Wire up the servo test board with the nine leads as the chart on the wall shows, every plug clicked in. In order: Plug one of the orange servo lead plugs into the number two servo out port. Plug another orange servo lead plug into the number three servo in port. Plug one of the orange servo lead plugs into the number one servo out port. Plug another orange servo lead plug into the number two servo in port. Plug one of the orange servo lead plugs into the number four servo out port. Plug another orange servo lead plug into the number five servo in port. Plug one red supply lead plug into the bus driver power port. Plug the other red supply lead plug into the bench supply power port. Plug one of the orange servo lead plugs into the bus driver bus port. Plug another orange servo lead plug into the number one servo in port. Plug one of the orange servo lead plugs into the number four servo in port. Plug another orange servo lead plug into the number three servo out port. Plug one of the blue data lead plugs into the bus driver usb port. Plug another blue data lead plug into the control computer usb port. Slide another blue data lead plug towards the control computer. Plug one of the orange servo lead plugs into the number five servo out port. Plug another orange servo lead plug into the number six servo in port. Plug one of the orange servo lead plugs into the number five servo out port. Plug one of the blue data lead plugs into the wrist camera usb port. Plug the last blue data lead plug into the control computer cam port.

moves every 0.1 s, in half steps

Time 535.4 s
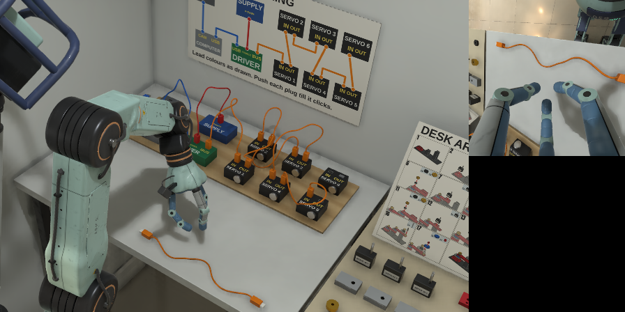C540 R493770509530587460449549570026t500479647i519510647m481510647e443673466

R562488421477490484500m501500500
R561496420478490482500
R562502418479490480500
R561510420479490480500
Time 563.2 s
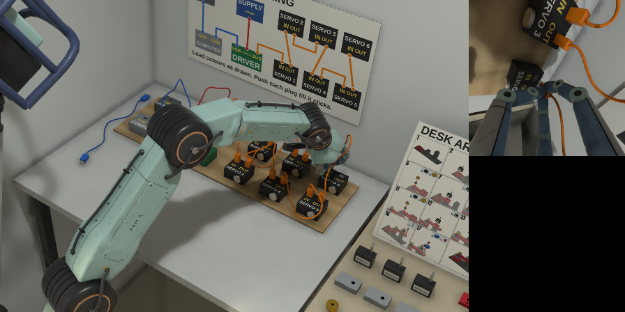C540 R577767568540579547547439564008t500488643i513495644m490498644e481696495

R498502499
hold
hold
R498504499503502499500
R498510496504504498500
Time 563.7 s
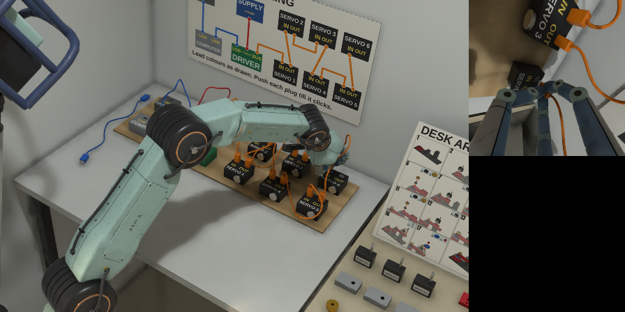C540 R577768568540578547548438562008t500488643i513495644m490498644e481695495

R499512497
R498512499
R500510500502500501500
R500510500
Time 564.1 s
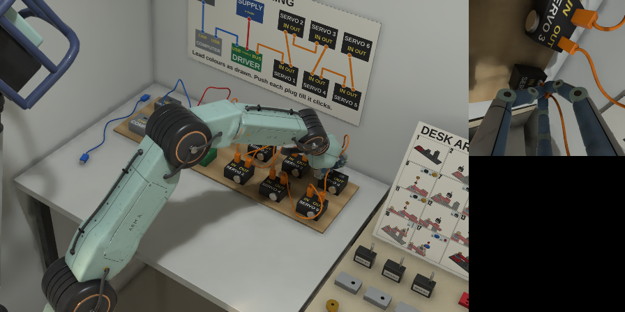C540 R576770568541578548548437561008t500488643i513495644m490498644e481695494

R500510500
R500510500
R500510500
hold
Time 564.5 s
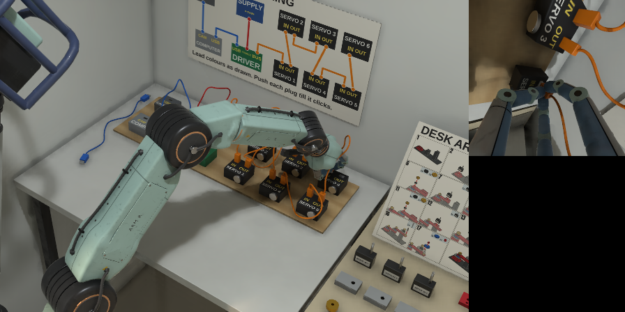C540 R576771568541577548548437561008t500489642i513496645m490499644e481695495

hold
R500512500
R500518500
R500522500
R501524503t500487506
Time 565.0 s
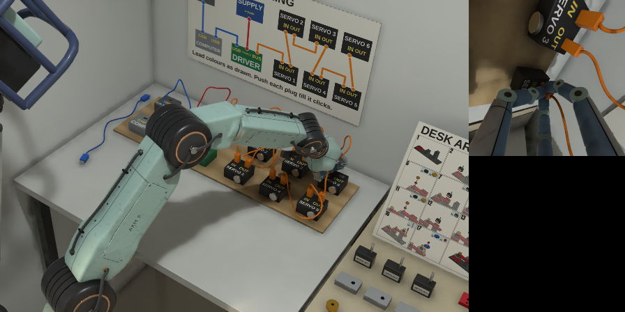C540 R576772568542577548548436561007t500489642i513496645m491499644e481695495

Rt500479508
Rt500475508
Rt500479506
Rt500481505
Rt500484505
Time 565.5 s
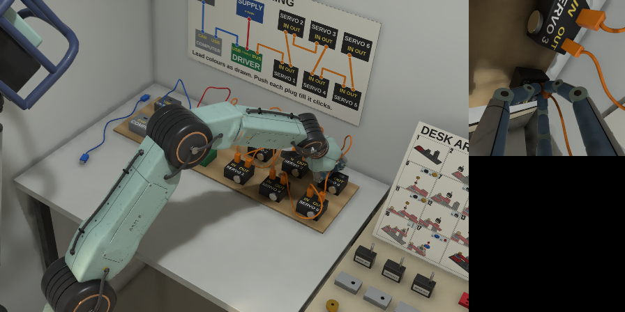C540 R577772568542577548548436561014t500480646i513494644m490497643e481696495

R502514501495500509500
R503512502490500513500
R503512502489500514500
R502514501491500515500
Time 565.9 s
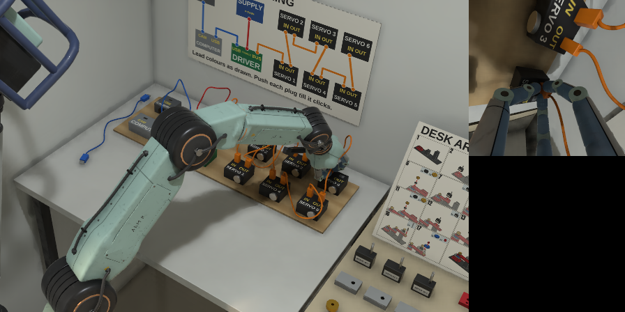C540 R577772568536582544552443564014t500480647i513494644m490496643e484698496

R501516498494500510500
R501520498
hold
hold
